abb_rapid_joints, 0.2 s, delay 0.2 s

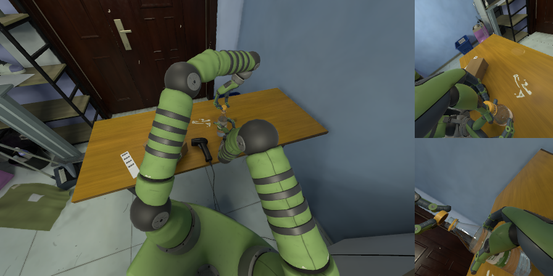R joints -52 71 -17 105 30 -72 82, 656 227 861, 62 79 0, 79 -62 0, 64, tips 15 0 146, 23 79 144, 6 80 144. L joints -14 43 2 66 -38 106 149, 659 216 986, 4 -6 -100, 62 -78 7, 27, tips 15 -20 147, 23 -63 144, 6 -62 143. Torso joints 364. Camera 43 34 1473, 57 27 -77, 43 -90 0
T_ROB_R: MoveAbsJ [-51.9,71.1,-17.1,104.9,30.5,-72.4,81.9], vmax, fine, tool0;
T_ROB_R: g_MoveTo 64.0;
T_ROB_R: Set_thumb [14.9,0.3,146.0];
T_ROB_R: Set_index [23.1,78.9,143.9];
T_ROB_R: Set_middle [6.2,79.6,144.1];
T_ROB_L: MoveAbsJ [-13.8,43.3,2.1,66.2,-37.7,105.5,149.2], vmax, fine, tool0;
T_ROB_L: g_MoveTo 27.4;
T_ROB_L: Set_thumb [15.0,-20.3,146.8];
T_ROB_L: Set_index [22.7,-62.9,143.9];
T_ROB_L: Set_middle [5.8,-62.5,143.4];
Set_torso [364.3];

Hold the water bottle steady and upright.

T_ROB_R: g_MoveTo 49.5;
T_ROB_R: Set_thumb [15.3,11.9,147.8];
T_ROB_R: Set_index [22.1,66.7,141.2];
T_ROB_R: Set_middle [6.1,73.2,142.7];
T_ROB_L: MoveAbsJ [-13.2,41.5,2.3,70.2,-37.3,101.1,151.0], vmax, fine, tool0;
T_ROB_L: g_MoveTo 12.1;
T_ROB_L: Set_thumb [16.0,-27.3,147.1];
T_ROB_L: Set_index [22.7,-58.4,142.3];
T_ROB_L: Set_middle [5.8,-60.0,143.0];
